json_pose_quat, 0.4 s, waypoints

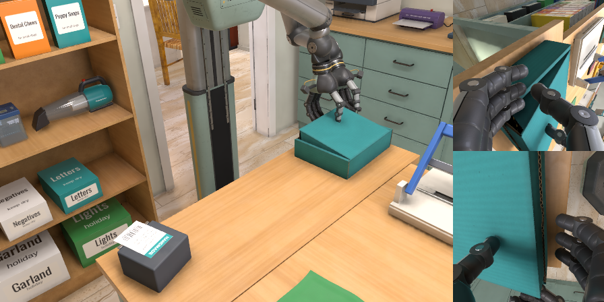R 506 19 95, 20 0 -98, -98 -3 -20, 65, tips 0 -43 144, 23 39 146, 0 40 146, -23 40 146. L 525 145 87, 71 -25 -66, 63 -21 75, 4, tips 0 12 145, 23 -10 146, 0 -10 146, -23 -11 147. Base. Camera 1220 -960 706, -67 52 -52, 64 76 -7
{"right": {"position": [0.506, 0.019, 0.095], "rotation": [0.069, -0.713, 0.694, -0.074], "gripper": 0.065, "thumb": [0.000, -0.043, 0.144], "index": [0.023, 0.039, 0.146], "middle": [0.000, 0.040, 0.146], "ring": [-0.023, 0.040, 0.146]}, "left": {"position": [0.525, 0.145, 0.087], "rotation": [0.336, 0.741, 0.531, 0.238], "gripper": 0.004, "thumb": [0.000, 0.012, 0.145], "index": [0.023, -0.010, 0.146], "middle": [0.000, -0.010, 0.146], "ring": [-0.023, -0.011, 0.147]}, "base": [0.000, 0.000, 0.000]}

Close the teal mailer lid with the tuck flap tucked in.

{"right": {"position": [0.506, 0.019, 0.087], "rotation": [0.032, -0.715, 0.698, -0.032], "gripper": 0.068, "thumb": [0.000, -0.045, 0.145], "index": [0.023, 0.040, 0.146]}, "left": {"position": [0.524, 0.145, 0.084], "rotation": [0.333, 0.743, 0.530, 0.238], "thumb": [0.000, 0.012, 0.144], "ring": [-0.023, -0.022, 0.150]}}
